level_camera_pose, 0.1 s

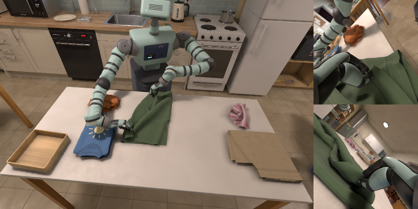R -142 747 559, 54 84 -3, 84 -54 -4, 0, tips 16 35 103, 17 49 106, 5 46 105. L 5 750 872, 0 100 0, 96 0 27, 1, tips 15 -35 102, 17 -49 105, 3 -48 104. Base. Camera 1610, 2 70 72, 100 -2 0
R465687390554584497584446496000t500500500i500500500m500500500 L501688468500600500596500527001t500500500i500500500m500500500 B500500500

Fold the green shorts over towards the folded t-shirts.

R464687390t501527485i499478488m499490495 L501687471500600500598500520000t503473485i499521489m501509496
